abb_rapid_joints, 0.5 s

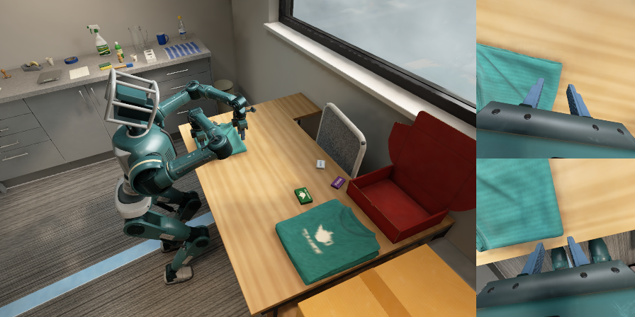R joints 105 4 -89 107 -76 85 103, 303 75 901, 1 5 -100, 0 -100 -5, 45. L joints 105 18 -99 76 -77 91 -123, 526 79 903, 1 4 -100, 2 -100 -4, 45. Torso joints 259. Base. Camera 215 -1086 1820, 17 72 -67, 95 -30 -8
T_ROB_R: MoveAbsJ [104.9,4.2,-88.7,107.1,-76.0,85.2,103.0], vmax, fine, tool0;
T_ROB_R: g_MoveTo 45.4;
T_ROB_L: MoveAbsJ [104.9,18.5,-98.9,75.8,-77.1,91.5,-122.9], vmax, fine, tool0;
T_ROB_L: g_MoveTo 45.3;
Set_torso [258.9];
Set_base [0.0,0.0,0.0];

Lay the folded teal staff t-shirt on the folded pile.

T_ROB_R: MoveAbsJ [99.1,9.3,-92.7,113.8,-85.1,76.3,104.4], vmax, fine, tool0;
T_ROB_R: g_MoveTo 48.4;
T_ROB_L: MoveAbsJ [101.7,14.7,-103.0,76.2,-81.2,91.0,-119.7], vmax, fine, tool0;
T_ROB_L: g_MoveTo 48.3;
